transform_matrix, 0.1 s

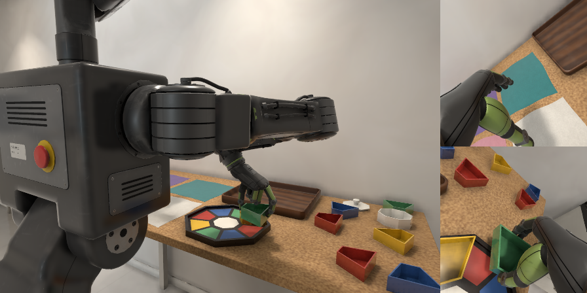R 429 -175 92, 0 -1 -100, 2 -100 1, 68, tips 15 5 125, 24 88 125, 7 88 125, -10 43 56, -22 42 51. L 546 197 210, 0 0 -100, -100 0 0, 96, tips 15 12 123, 21 -106 124, 4 -106 125, -13 -107 122, -28 -104 102. Base. Camera -263 -453 386, 86 49 -14, 50 -87 1
right matrix: 1.000 0.018 -0.001 0.429 0.018 -1.000 -0.005 -0.175 -0.001 0.005 -1.000 0.092; gripper: 0.068; thumb: 0.015 0.005 0.125; index: 0.024 0.088 0.125; middle: 0.007 0.088 0.125; ring: -0.010 0.043 0.056; little: -0.022 0.042 0.051
left matrix: 0.000 -1.000 -0.002 0.546 -1.000 0.000 0.000 0.197 0.000 0.002 -1.000 0.210; gripper: 0.096; thumb: 0.015 0.012 0.123; index: 0.021 -0.106 0.124; middle: 0.004 -0.106 0.125; ring: -0.013 -0.107 0.122; little: -0.028 -0.104 0.102
base: 0.000 0.000 0.000

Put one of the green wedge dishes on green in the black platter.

right matrix: 0.990 -0.138 -0.003 0.424 -0.138 -0.990 -0.005 -0.162 -0.002 0.006 -1.000 0.093; gripper: 0.054; thumb: 0.015 0.020 0.125; index: 0.024 0.081 0.125; middle: 0.006 0.079 0.124; ring: -0.010 0.043 0.055; little: -0.021 0.042 0.051
left matrix: 0.000 -1.000 -0.003 0.546 -1.000 0.000 0.001 0.197 -0.001 0.003 -1.000 0.210
